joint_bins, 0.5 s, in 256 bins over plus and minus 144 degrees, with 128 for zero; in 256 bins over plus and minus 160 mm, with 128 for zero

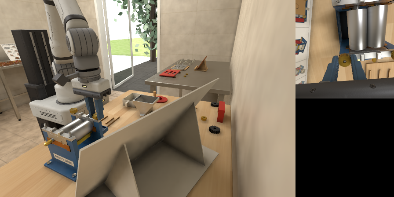R joints 30 15 117 1 48 61, 443 -218 999, 0 2 -100, -100 3 0, 24. Torso joints 498. Base. Camera 786 -554 1245, -39 83 -39, 91 41 -2

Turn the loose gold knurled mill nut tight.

128 128 128 128 128 171 1 128 128 128 128
